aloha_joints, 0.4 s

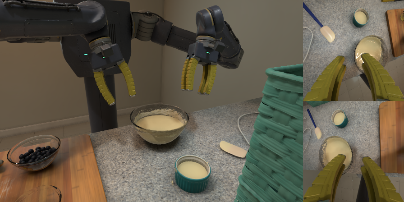R joints 93 25 -89 140 -143 104 96, 425 -20 166, 35 22 -91, -19 -94 -30, 46. L joints 56 54 -42 134 -137 115 23, 473 223 167, 25 -33 -91, -18 -94 29, 46. Camera 933 -179 382, -82 42 -39, 45 89 1
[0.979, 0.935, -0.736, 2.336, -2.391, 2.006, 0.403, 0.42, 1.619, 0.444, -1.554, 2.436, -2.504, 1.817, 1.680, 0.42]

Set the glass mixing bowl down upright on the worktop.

[0.987, 0.936, -0.734, 2.334, -2.385, 2.011, 0.401, 0.41, 1.624, 0.448, -1.548, 2.436, -2.495, 1.820, 1.676, 0.41]
